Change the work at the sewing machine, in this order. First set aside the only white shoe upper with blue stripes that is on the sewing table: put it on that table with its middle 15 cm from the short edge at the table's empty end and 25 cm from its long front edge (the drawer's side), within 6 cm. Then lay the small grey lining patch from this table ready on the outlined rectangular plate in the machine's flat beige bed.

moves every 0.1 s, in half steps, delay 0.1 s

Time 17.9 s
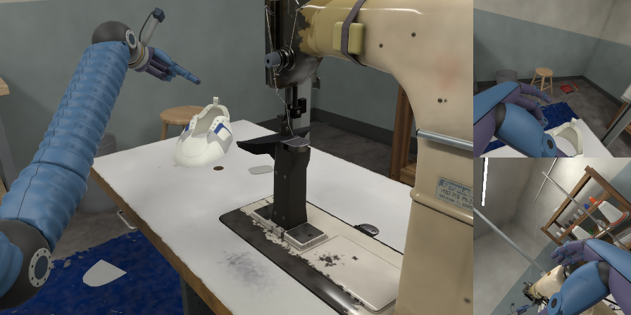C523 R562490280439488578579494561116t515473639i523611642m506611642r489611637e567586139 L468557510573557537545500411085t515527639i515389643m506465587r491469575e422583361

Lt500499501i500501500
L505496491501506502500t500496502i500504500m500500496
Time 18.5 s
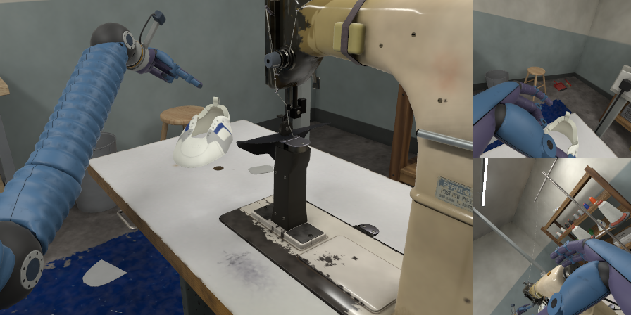C523 R562490280439488578579494561116t515473639i523611642m506611642r489611637e567586139 L472559507576559528534501406070t515517642i515398643m507466581r491469570e419583361

L533512466500536504500t500490500i500511500
L531512467500536504500t500491500i500510500
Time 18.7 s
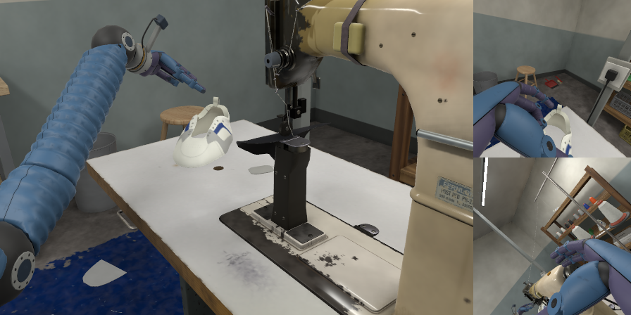C523 R562490280439488578579494561116t515473639i523611642m506611642r489611637e567586139 L476561503577561519522502403061t515512643i515406642m507466581r491469570e416583361

L533516466501536506500t500492499i500510500
L533516466501538506500t500495500i500510500
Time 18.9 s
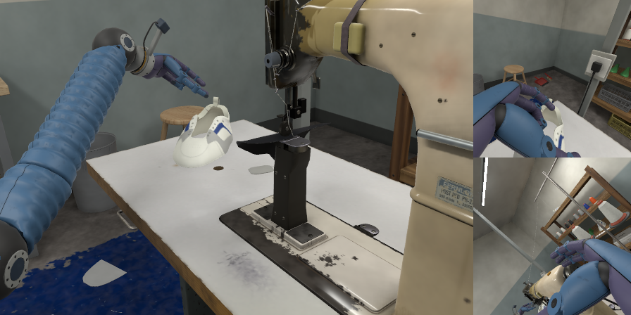C523 R562490280439488578579494561116t515473639i523611642m506611642r489611637e567586139 L479563499578562509509502400051t515505643i515413642m506466581r491469570e413582362

L535520465501538506500t500494498i500510500
L536524467501536506500t500493499i500505500
